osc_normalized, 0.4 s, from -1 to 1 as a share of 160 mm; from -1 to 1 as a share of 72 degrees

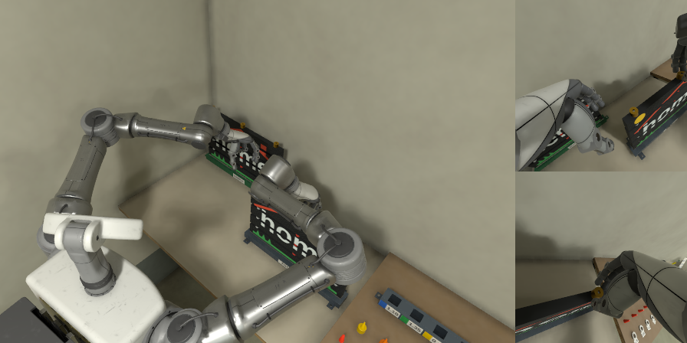R 665 -213 331, 0 0 -100, 63 -77 0, 25, tips 15 30 134, 26 72 134, 7 71 135, -11 46 62. L 703 55 379, -9 -24 -97, -94 34 0, 68, tips 12 -9 134, 26 -93 136, 7 -93 136, -11 -44 71. Base. Camera -131 -519 1270, 62 39 -68, 56 -83 4

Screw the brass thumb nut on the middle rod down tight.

[-0.001, 0.003, -0.009, -0.001, 0.002, 0.291, 0.47, -0.001, 0.006, -0.002, 0.000, -0.007, 0.002, 0.000, 0.000, 0.000, 0.000, -0.011, 0.033, 0.001, 0.002, -0.001, 0.000, 0.000, 0.000, -0.33, 0.000, 0.000, 0.000, 0.000, 0.000, 0.000, 0.000, 0.000, 0.000, 0.000, 0.000, 0.000, 0.000, 0.000, 0.000]
